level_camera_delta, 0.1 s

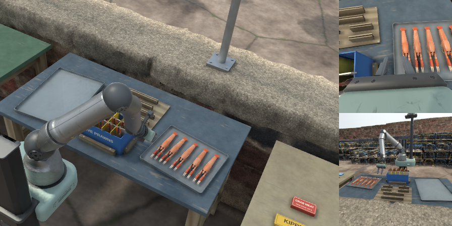R 46 1292 1253, 36 78 52, 85 -4 -53, 39. Base. Camera 1401, 7 67 74, 99 -11 0

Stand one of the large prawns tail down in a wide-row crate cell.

R526526482515499494500 B500500500
